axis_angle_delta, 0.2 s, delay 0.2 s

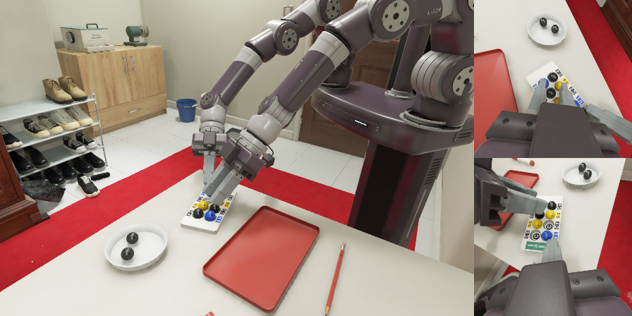R 568 24 808, 30 71 -64, 92 -39 0, 0. L 584 124 834, 66 9 -74, 12 -99 -1, 29. Camera 738 619 1193, -34 -82 -46, -93 37 3

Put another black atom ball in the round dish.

right position: -0.1 0.0 -0.3; rotation: -0.63 0.77 0.13 0.4
left position: 0.0 0.0 -2.3; rotation: 0.17 0.97 -0.14 0.1
